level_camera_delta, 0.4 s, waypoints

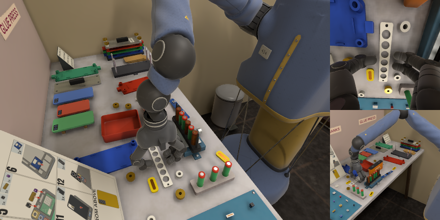R -31 520 344, 0 100 0, 93 0 37, 38, tips 0 -31 159, 15 29 161, -15 29 161. Camera 530, -2 66 75, 100 2 0

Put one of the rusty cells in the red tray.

R521373508500520500528t500486513i500514512m500514512
